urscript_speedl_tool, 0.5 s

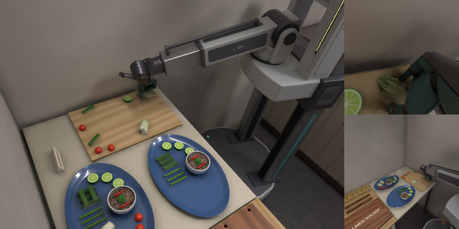R -60 847 1008, -1 100 -4, 29 4 96, 28, tips 15 15 122, 15 79 123, 7 37 87, -9 32 79, -18 32 70. Base. Camera 879, 7 70 72, 100 -9 0

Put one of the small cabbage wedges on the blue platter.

speedl(in_tool([-0.001, -0.001, 0.000, 0.00, 0.00, 0.00]), a=5)
rq_move(219)
set_thumb([0.000, 0.027, 0.000])
set_index([0.000, -0.011, 0.000])
set_middle([0.000, 0.000, 0.000])
set_ring([0.000, 0.000, 0.000])
set_little([0.000, 0.000, 0.000])
set_base([0.000, 0.000, 0.000])
